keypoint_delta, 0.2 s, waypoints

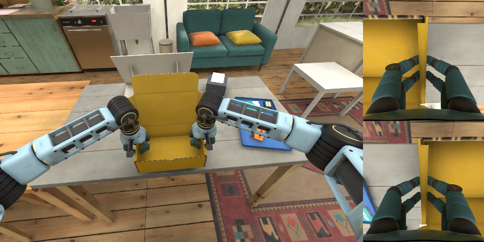R 79 520 383, -1 99 14, -99 0 -10, 3, tips 18 -9 130, 19 10 130, -19 10 131, -19 -9 130. L -166 520 358, -2 99 14, -100 0 -10, 2, tips 18 9 131, 19 -10 131, -19 -10 131, -19 9 130. Base. Head -6 46. Camera 1391, 0 72 69, 100 0 0

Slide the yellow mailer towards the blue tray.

R498499499496501499505501500t500526484i500464474m500463472r500536474 L499500499504500501495500500t500473483i500538472m500537472r500464473 B508492502
